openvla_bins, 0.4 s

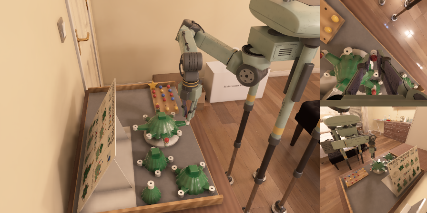R 119 32 1041, 0 81 59, 81 34 -48, 17. Base. Camera 756, 0 -81 -59

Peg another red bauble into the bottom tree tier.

128 135 133 128 129 129 25 128 128 128
